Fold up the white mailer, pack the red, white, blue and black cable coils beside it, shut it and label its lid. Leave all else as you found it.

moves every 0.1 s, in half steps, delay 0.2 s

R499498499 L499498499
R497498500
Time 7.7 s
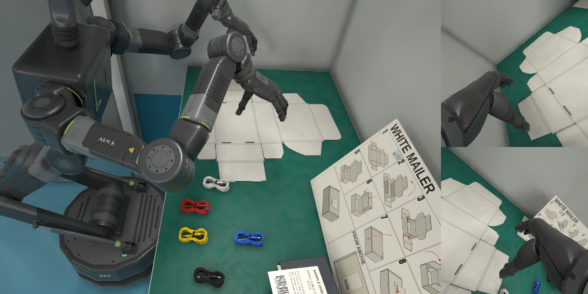C545 R537632419500600500600500502096t515488623i521606624m504606625r487607622l472604602e480617353 L525637512500600500400500498096t515512623i521394624m504394625r487393622l472396602e465649546

R496500504504500501500
R493504510508500503500
R490508516514500506500
R486510523521498510500e499510496
R482510533527498513500e496510493
R477512540534500517500e496514493
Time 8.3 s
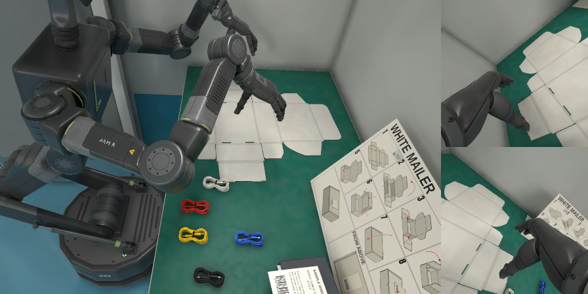C545 R535634421497600507600503503096t515488623i521606624m504606625r487607622l472604602e481619353 L525637512500600500400500498096t515512623i521394624m504394625r487393622l472396602e465649545

R472510545540502520500e496522493
R466508551545504526500e494528489 L497498500
R462502555552504530500e494528492
R456494558558506535500e493532490
R453484558561508541500e492534489
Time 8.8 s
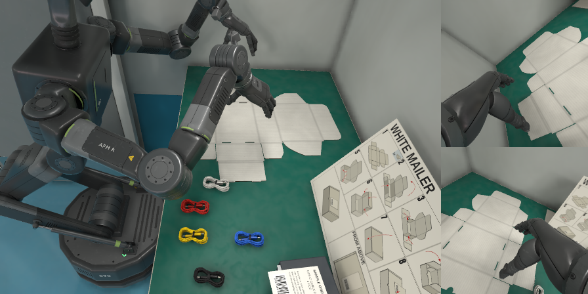C545 R529636433481591537598518505096t515488623i521606624m504606625r487607622l472604602e480622351 L525637512500600500400500498096t515512623i521394624m504394625r487393622l472396602e465649545

R450472555565510548500e490536487
R452460551568512557500e487538487
R456446544572516564500e486540489
R462432535575518572500e483542486
R472420520575518581500e480542483
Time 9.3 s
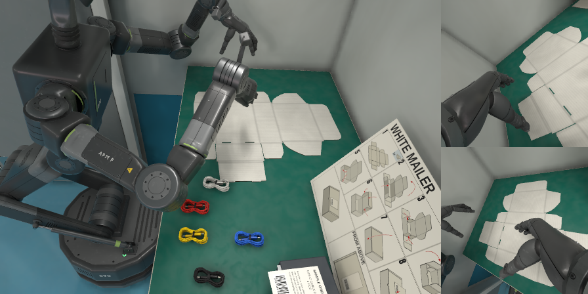C545 R517629449459547578585550515096t515488623i521606624m504606625r487607622l472604602e477630348 L525637512500600500400500498096t515512623i521394624m504394625r487393622l472396602e465649546

R484414504576516588500e479542484
R500408486576516596500e476544482
R516410467576516602500e475544483
R534416449576514610500e472546483
R552426434576510616500e470544484
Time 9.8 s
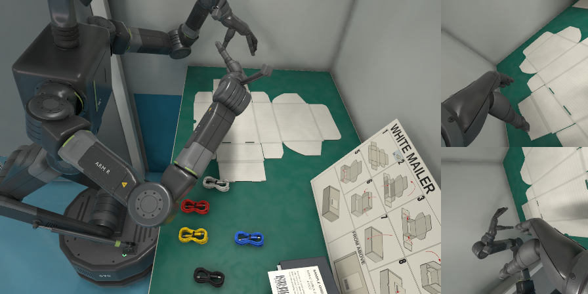C545 R514606451470462587541578548096t515488623i521606624m504606625r487607622l472604602e472640344 L525637512500600500400500498096t515512623i521394624m504394625r487393622l472396602e465649545

R572442422580508623500e472542489
R585460424582506627500e479538496
R591478444579504622500e492530508
R583490476571502608500e510516524
R571498509561502595500e524506538
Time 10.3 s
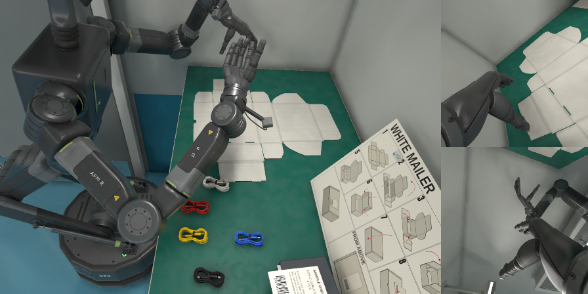C545 R533590433543421543481539590096t515488623i521606624m504606625r487607622l472604602e466650340 L525637512500600500400500498096t515512623i521394624m504394625r487393622l472396602e465649545

R557504531554502585500e532498547
R542506540552504578500e535492550
R534516545549504575500e537486551
R525522545548504574500e537484551
R516530547547504569500e534482551
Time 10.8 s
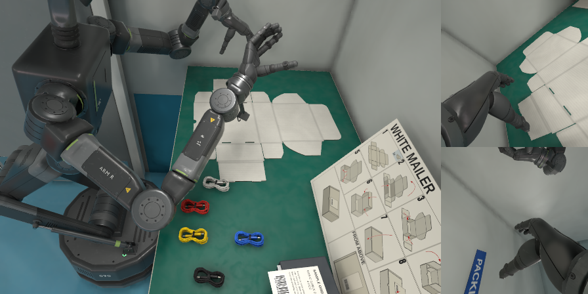C545 R550593435592462511478473594096t515488623i521606624m504606625r487607622l472604602e471651348 L525637512500600500400500498096t515512623i521394624m504394625r487393622l472396602e465649545

R506536545545508568500e530480550
R497538542544510564500e527478550
R490542538541514561500e525478548
R487548533540516559500e524480547
R487550521538522558500e520482545
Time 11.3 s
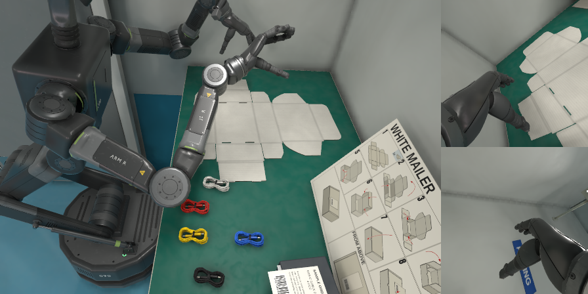C545 R554604446599517501511435575096t515488623i521606624m504606625r487607622l472604602e478646360 L525637512500600500400500498096t515512623i521394624m504394625r487393622l472396602e465648545

R493554507535526558500e517486545
R499560493532532558500e513490544
R504566482530536558500e510496541
R503570475527538558500e507500538
R499574470524538558500e504504535
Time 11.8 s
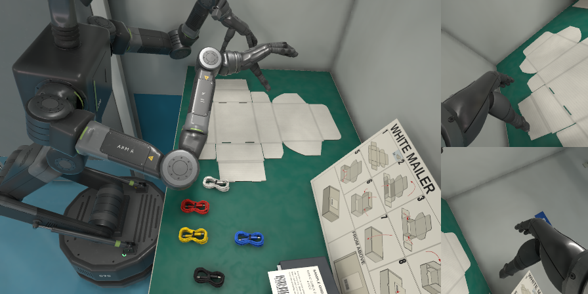C545 R552619449578562494557432547096t515488623i521606624m504606625r487607622l472604602e483643371 L525637512500600500400500498096t515512623i521394624m504394625r487393622l472396602e465649545

R493572470521538555500e503506534
R486566472518534552500e503504531
R480560475514532548500
R476552479511528545500
R473544484508526540500
